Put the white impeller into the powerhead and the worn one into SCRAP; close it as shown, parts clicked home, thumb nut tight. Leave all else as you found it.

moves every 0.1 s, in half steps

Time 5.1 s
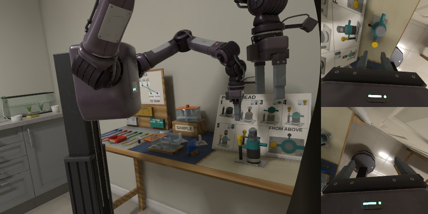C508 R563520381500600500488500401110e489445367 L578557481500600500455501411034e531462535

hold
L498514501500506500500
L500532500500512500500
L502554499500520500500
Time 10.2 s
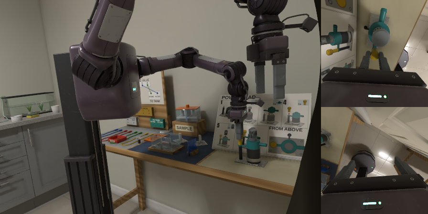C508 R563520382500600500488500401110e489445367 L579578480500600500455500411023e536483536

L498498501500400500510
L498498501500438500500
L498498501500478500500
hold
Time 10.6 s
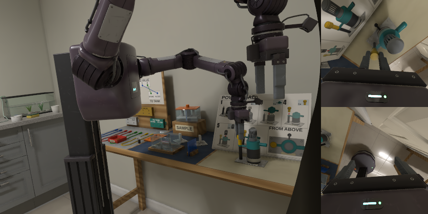C508 R563520382500600500488500401110e489445367 L579578480500600500501500400023e536485537

hold
L497498502
hold
hold
hold
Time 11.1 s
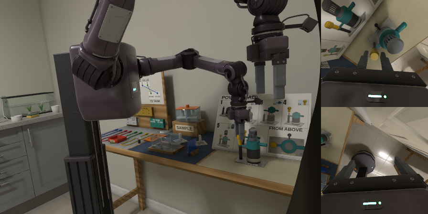C508 R563520382500600500488500401110e489445367 L579578480500600500501500400033e536485537

L498498501500544500500
L498498501500588500500e500478488
L497498502500602500500
L497498502500604500500
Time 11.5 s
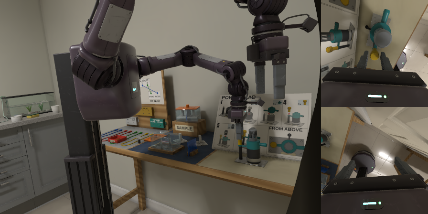C508 R563520382500600500488500401110e489445367 L579578480500600500443500418033e536481535

L497500502500604500500e499478484
L498500501500604500500
L498498501500604500500
L497498502500604500500
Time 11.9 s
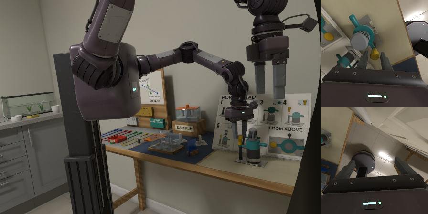C508 R563520382500600500488500401110e489445367 L579578480500600500404500474033e536476533

L497498502499604498500
L497498502499604498500e500496493
L498498501500604500500
L498500501500604500500e503506493
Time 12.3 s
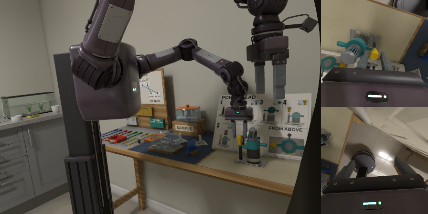C508 R563520382500600500488500401110e489445367 L579578480500600500419500559033e535473532

L498498501500604500500e503512501
L498500504500604500500
L498500504500604500500e501502494
L498498501500604500500e501502497
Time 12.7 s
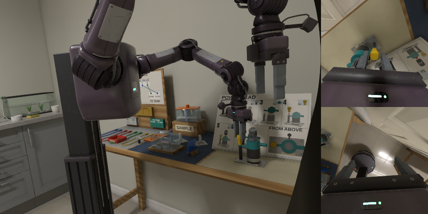C508 R563520382500600500488500401110e489445367 L579578480500600500485500599033e535473532

L498498501500604500500e503508493
L498498501500604500500e502508496
L497500502500604500500
L497498502499604498500e501500494
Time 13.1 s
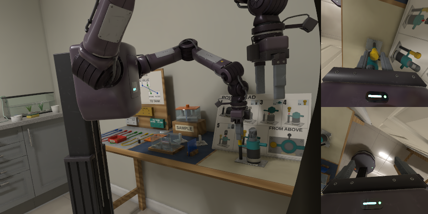C508 R563520382500600500488500401110e489445367 L579578480500600500560500580033e535473531

L498498501499604498500e502508499
L498500504500604500500e502508496
L497498502500604500500e503506493
L498498501500604500500e503506493
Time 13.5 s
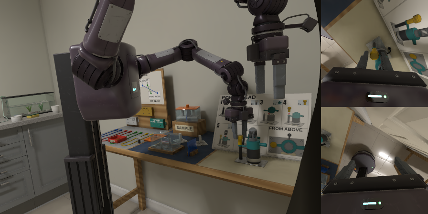C508 R563520382500600500488500401110e489445367 L579578480500600500599500514033e535474532

L498500501500604500500
L497498502500604500500e502502492
L497496502500604500500
L498498501500598500467
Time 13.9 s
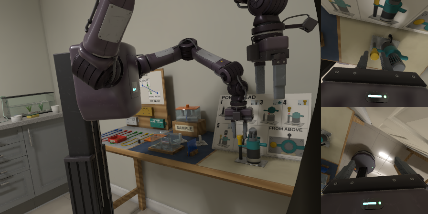C508 R563520382500600500488500401110e489445367 L579578480500600500580500440033e535472532

L498498501500562500500
hold
L498500501500502500500
hold
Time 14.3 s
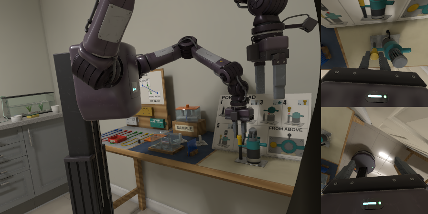C508 R563520382500600500488500401110e489445367 L579578480500600500568500427024e534470530

hold
hold
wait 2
L498498501500456500500
L498498501500412500500
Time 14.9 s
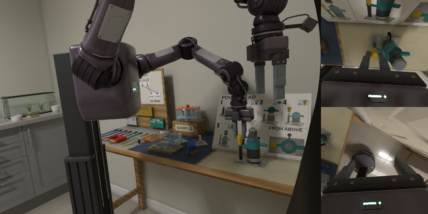C508 R563520382500600500488500401110e489445367 L579578480500600500577500436023e535471530

L498498501500398500500
L498498501500396500500
L498498501500396500500
L498498501499396498500
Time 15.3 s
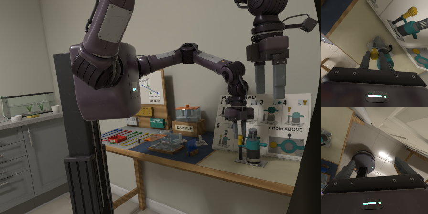C508 R563520382500600500488500401110e489445367 L579578480500600500598500519023e536478534

L498498501499396498500
L498498501500396500500
L498498501500396500500
L498498501499396498500e502512499
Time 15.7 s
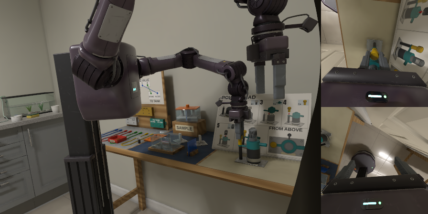C508 R563520382500600500488500401110e489445367 L579578480500600500555500583023e536484536

L498498501500396500500e501500494
L498498501500396500500e501500494
L498498501500396500500e501502494
L498498501500396500500e501502494
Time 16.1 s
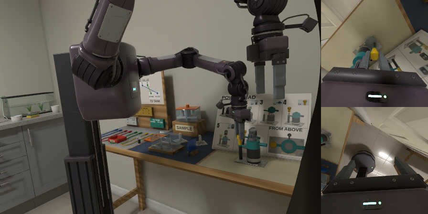C508 R563520382500600500488500401110e489445367 L579578480500600500480500598023e536483536

L498498501500396500500e501504494
L498498501500396500500e501502494
L498498501500396500500e502500492
L498498501500396500500e502500492
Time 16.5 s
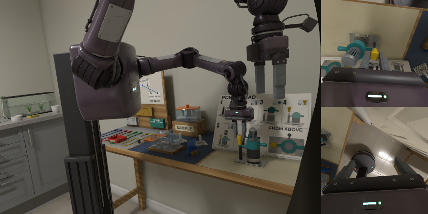C508 R563520382500600500488500401110e489445367 L579578480500600500422500563023e536483536

L498498501500394500500e501502494
L498498501500396500500e501504494
L498498501500396500500e501502494
L498498501500396500500e501502494
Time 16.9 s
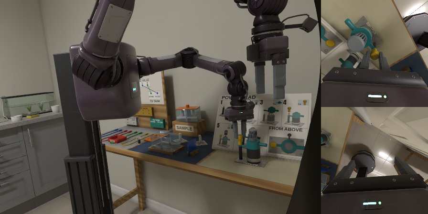C508 R563520382500600500488500401110e489445367 L579578480500600500402500478023e536483536

L498498501500396500500e502500492
L498498501500396500500e501502494
L498498501500396500500e502502492
L498498501500394500500e501504494
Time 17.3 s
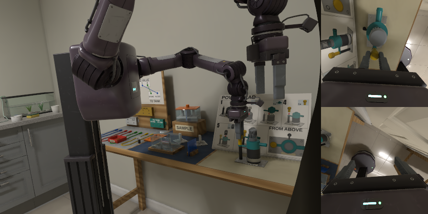C508 R563520382500600500488500401110e489445367 L579578480500600500439500421023e536483536

L498498501500396500500e501500494
L498498501500404500510
L498498501500438500500e501504494
hold
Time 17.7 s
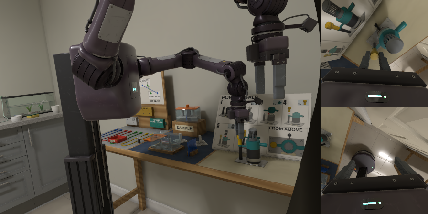C508 R563520382500600500488500401110e489445367 L579578480500600500501500400031e536484536

hold
L497498502500500500500
hold
hold
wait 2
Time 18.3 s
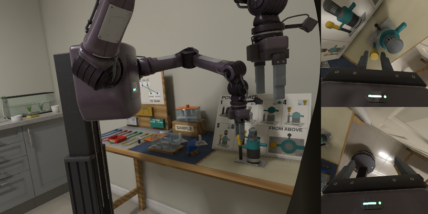C508 R563520382500600500488500401110e489445367 L579577480500600500501500400033e536483536

L497500502500544500500
L497500502500588500500
L498498501500604500500
L498498501500604500500e499476484
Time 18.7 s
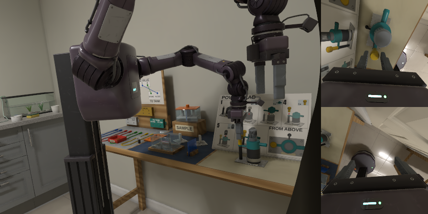C508 R563520382500600500488500401110e489445367 L579578480500600500443500418033e536481535

L498498501500604500500
L497498502500604500500
L497500502500604500500e498476482
L498498501500604500500e499484484
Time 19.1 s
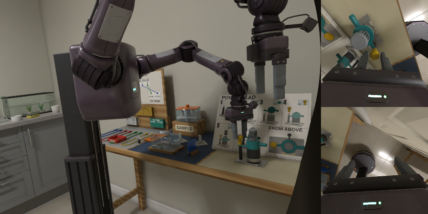C508 R563520382500600500488500401110e489445367 L579578480500600500401500484033e535475533

L498498501500604500500
L498500501500604500500e501502494
L498498501500602500500
L497500502500602500500e501504494
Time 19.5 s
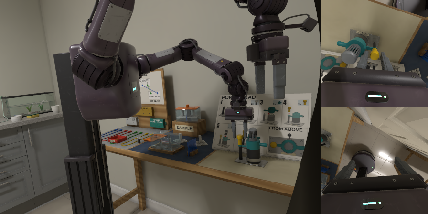C508 R563520382500600500488500401110e489445367 L579578480500600500419500558033e535473531

L497498502499604498500e503512501
L498500504500604500500
L498498501500604500500e502502492
L498498501500604500500e502508496
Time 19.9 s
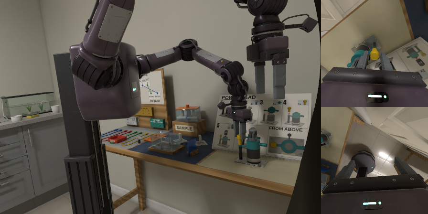C508 R563520382500600500488500401110e489445367 L579578480500600500475500597033e535473532

L497500502500604500500e502506496
L498500501500604500500e501502497
L498498501500604500500e501504494
L498498501500604500500
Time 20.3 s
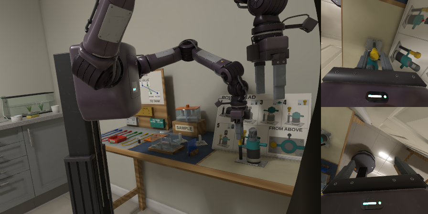C508 R563520382500600500488500401110e489445367 L579578480500600500559500580033e535474532

L498498501498604501500e501502494
L497498502500604500500e502506499
L498500504500604500500e502506496
L498500501500604500500e502506496
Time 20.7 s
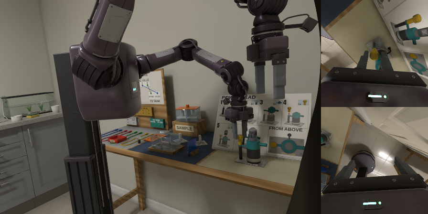C508 R563520382500600500488500401110e489445367 L579578480500600500597500524033e535473532

L498500501500604500500e501504494
L497498502500604500500e501502494
L497498502500604500500
L498498501500596500467
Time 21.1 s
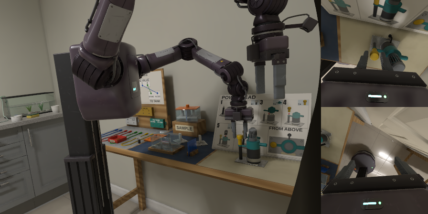C508 R563520382500600500488500401110e489445367 L579578480500600500585500448033e535472531

L498498501500562500500
hold
L497500502500504500500
hold
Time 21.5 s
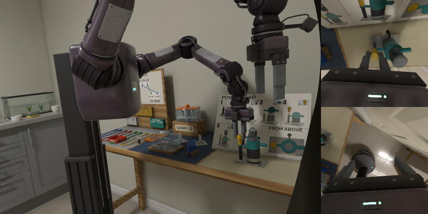C508 R563520382500600500488500401110e489445367 L579578480500600500567500426023e534470530

hold
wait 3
L498500501498456501500
L498500501498412501500
L498498501500396500500
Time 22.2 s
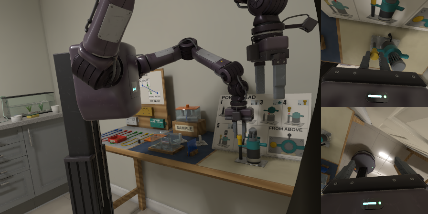C508 R563520382500600500488500401110e489445367 L579578480500600500587500451023e535473531

L498498501500394500500
L498498501499396498500
L498498501499396498500
L498498501500396500500
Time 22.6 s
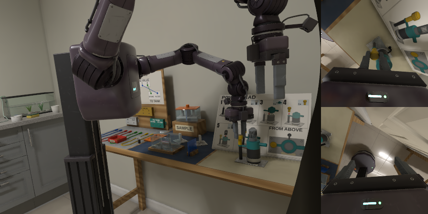C508 R563520382500600500488500401110e489445367 L579578480500600500598500519023e536479535

L498498501500396500500
L498498501499396498500
L498498501500396500500e502510499
L498498501500396500500e501502494
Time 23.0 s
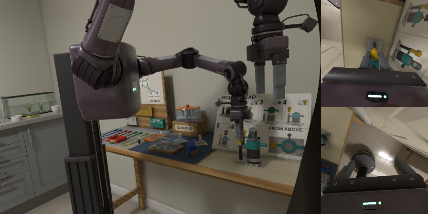C508 R563520382500600500488500401110e489445367 L579578480500600500547500588023e536483536

L498498501500396500500e501500494
L498498501500396500500e501504494
L498498501500396500500e501502494
L498498501500396500500e501502494
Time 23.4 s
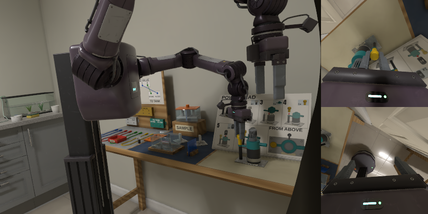C508 R563520382500600500488500401110e489445367 L579578480500600500470500595023e536483536

L498498501500396500500e502500492
L498498501500396500500e501502494
L498498501500396500500e501502494
L498498501500396500500e501504494
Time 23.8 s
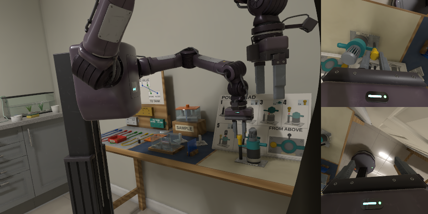C508 R563520382500600500488500401110e489445367 L579578480500600500416500554023e536483536

L498498501500396500500e502502492
L498498501500394500500e502500492
L498498501500394500500e502500492
L498498501500396500500e502502492
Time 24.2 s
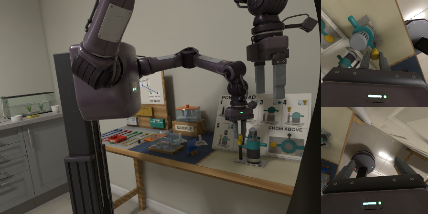C508 R563520382500600500488500401110e489445367 L579578480500600500405500468023e536483536

L498498501500396500500e501504494
L498498501500396500500e501502494
L498498501500396500500e501502494
L498498501500396500500e502510496
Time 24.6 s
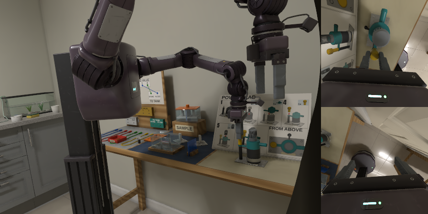C508 R563520382500600500488500401110e489445367 L579578480500600500447500415023e536483536

L498498501500404500510e501502494
L498498501500440500500
L498498501500478500500
hold
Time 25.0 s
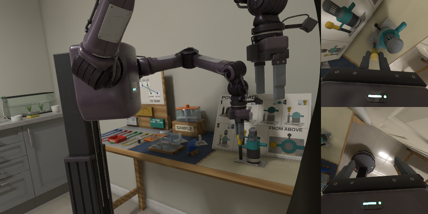C508 R563520382500600500488500401110e489445367 L579577480500600500501500400027e536484536

hold
L495500503500500500500
hold
L497498502
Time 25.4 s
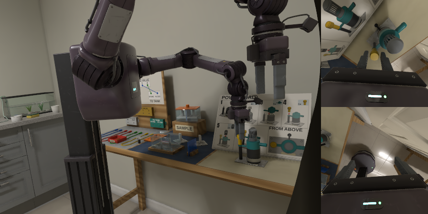C508 R563520382500600500488500401110e489445367 L579577480500600500501500400033e536484536

hold
hold
hold
L497500502500544500500
L497500502500588500500e500480486
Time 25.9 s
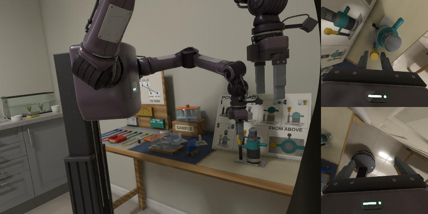C508 R563520382500600500488500401110e489445367 L579578480500600500479500402033e536483536

L498498501500602500500
L498496501500604500500
L498498501500604500500
L498498501500604500500e498476482
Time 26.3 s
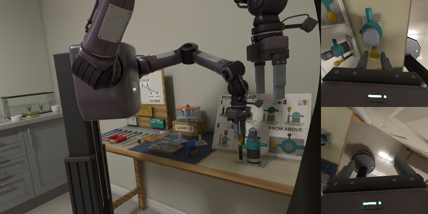C508 R563520382500600500488500401110e489445367 L579577480500600500416500446033e536478534

L498498501500604500500
L497498502500604500500
L497500502500604500500e500496493
L498498501499604498500e501502497
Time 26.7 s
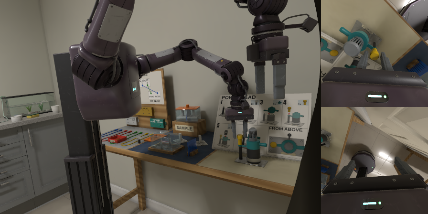C508 R563520381500600500488500401110e489445367 L579577480500600500403500523033e535473532

L499500503500604500500e501504497
L498498504500604500500
L497498499500604500500e501502494
L497498499500604500500e503512498
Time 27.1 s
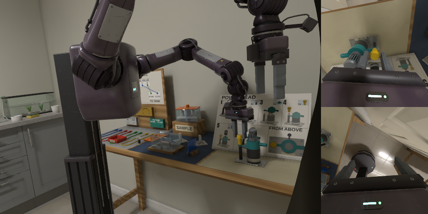C508 R563520382500600500488500401110e489445367 L579577480500600500448500585033e535473532

L497500502500604500500
L499500503500604500500e501504494
L498498501500604500500
L497498502500604500500e502506496
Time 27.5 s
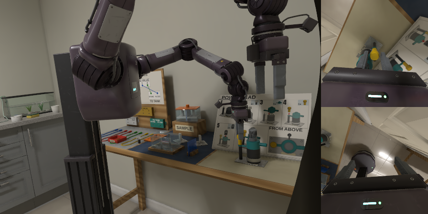C508 R563520382500600500488500401110e489445367 L579578480500600500524500597033e535473531

L497496502500604500500e503510501
L498500504500604500500
L498500501500604500500e501502494
L498498501500604500500e502508499
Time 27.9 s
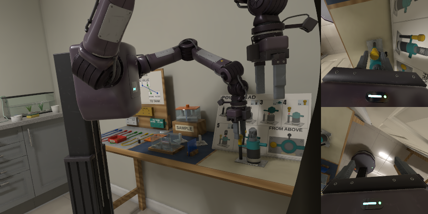C508 R563520382500600500488500401110e489445367 L579577480500600500586500551033e535473532

L498498504498604501500e502506499
L498498501498604501500e501502497
L498498501500604500500e501504494
L497500502500604500500
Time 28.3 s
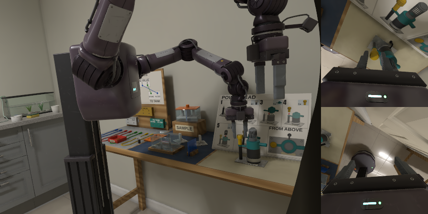C508 R563520382500600500488500401110e489445367 L579577480500600500597500475033e535473532

L498500501500604500500
L498498501499596498467
L497498502500560500500
L497498502500522500500
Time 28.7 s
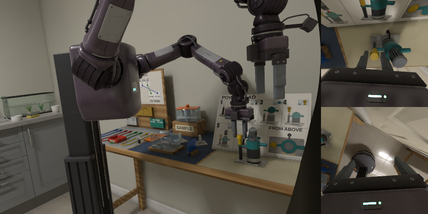C508 R563520381500600500488500401110e489445367 L579577480500600500568500427031e534469529

hold
hold
hold
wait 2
L499498503500454500500
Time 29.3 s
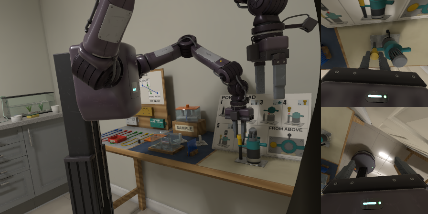C508 R563520381500600500488500401110e489445367 L579577480500600500568500426023e534469529

L499498503500408500500
L499498503500394500500
L499498503500392500500
L498498504500392500500
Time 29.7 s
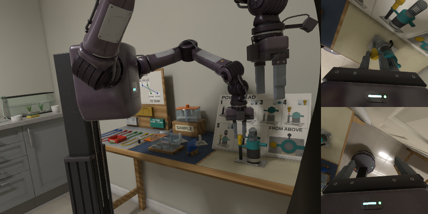C508 R563520381500600500488500401110e489445367 L579577480500600500600500492023e535475533

L498498504500392500500
L498496504500392500500
L497496502500392500500
L497496502500392500500
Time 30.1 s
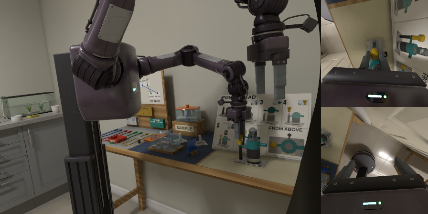C508 R563520381500600500488500401110e489445367 L579577480500600500580500560023e536481536

L497496502500392500500e502512496
L497496502500392500500
L497496502500392500500e502500492
L497496502500392500500e502498492
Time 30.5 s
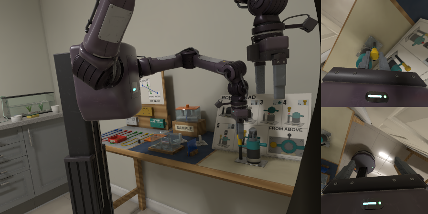C508 R563520382500600500488500401110e489445367 L579577480500600500500500600023e536483537

L497496502500392500500e502500492
L497494502500392500500e502502492
L497494502500392500500e502502492
L497494502500392500500e502500492
